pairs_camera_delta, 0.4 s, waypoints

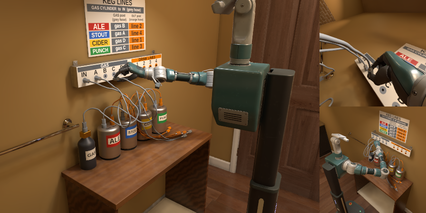R -212 -145 1292, -91 41 11, -37 -63 -69, 4, tips 16 33 124, 16 59 125, 7 45 63, -10 43 56, -22 42 50. Base. Camera 727, 1 -95 -32

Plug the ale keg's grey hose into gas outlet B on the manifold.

position x=-23 y=-6 z=+13 rotation rx=+0.2 ry=-1.7 rz=+1.1 grip=-4 thumb thumb_x=+4 thumb_y=+33 thumb_z=-16 index index_x=+6 index_y=-30 index_z=-16 middle middle_x=+0 middle_y=+0 middle_z=-1 ring ring_x=+0 ring_y=+0 ring_z=+0 little little_x=+1 little_y=-1 little_z=+1 | base forward=+0 left=+0 turn_left=+0.0
